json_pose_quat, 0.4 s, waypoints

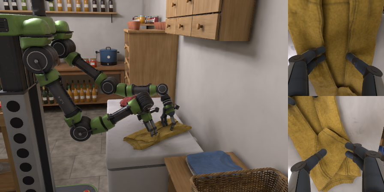R 593 -149 907, 31 3 -95, 27 -96 6, 44, tips 0 -31 146, 12 30 147, -12 30 147. L 729 -29 871, 3 2 -100, 36 -93 -1, 50, tips 0 34 146, 12 -33 146, -12 -33 147. Base. Camera 392 -1189 1484, 14 94 -32, 99 -15 1
{"right": {"position": [0.593, -0.149, 0.907], "rotation": [0.007, 0.978, 0.137, 0.157], "gripper": 0.044, "thumb": [0.000, -0.031, 0.146], "index": [0.012, 0.030, 0.147], "middle": [-0.012, 0.030, 0.147]}, "left": {"position": [0.729, -0.029, 0.871], "rotation": [0.008, -0.983, -0.184, -0.016], "gripper": 0.050, "thumb": [0.000, 0.034, 0.146], "index": [0.012, -0.033, 0.146], "middle": [-0.012, -0.033, 0.147]}, "base": [0.000, 0.000, 0.000]}

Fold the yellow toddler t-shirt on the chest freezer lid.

{"right": {"position": [0.557, -0.148, 0.902], "rotation": [0.000, 0.991, 0.096, 0.092]}, "left": {"position": [0.729, -0.028, 0.871], "gripper": 0.051, "middle": [-0.012, -0.033, 0.148]}}
